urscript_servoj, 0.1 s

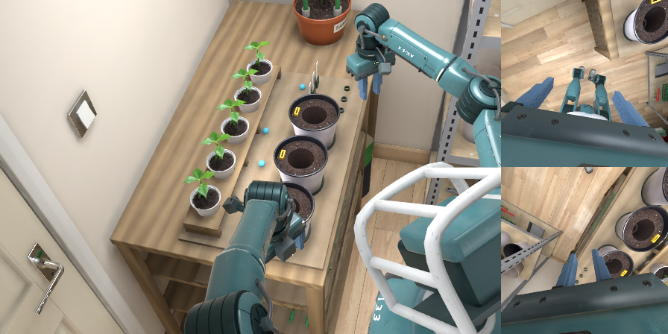R joints 99 46 -86 52 -90 105 -160, 556 -428 1116, -6 2 -100, 26 97 0, 28. L joints 161 15 -139 116 -27 62 -129, 341 90 1175, 0 0 -100, 0 -100 0, 110. Torso joints 451. Base. Camera -81 389 2111, 53 -35 -78, -66 -75 -11
servoj([1.7272, 0.8108, -1.5088, 0.9009, -1.5686, 1.8376, -2.7862]) # right
rq_move(189) # right
servoj([2.8143, 0.2616, -2.4221, 2.0183, -0.4656, 1.0819, -2.2510]) # left
rq_move(0) # left
set_torso([0.451])
set_base([0.000, 0.000, 0.0000])

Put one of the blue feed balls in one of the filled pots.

servoj([1.7276, 0.8122, -1.5084, 0.9046, -1.5682, 1.8377, -2.7840]) # right
servoj([2.8153, 0.2627, -2.4226, 2.0197, -0.4659, 1.0818, -2.2511]) # left
set_base([0.006, -0.029, 0.0346])
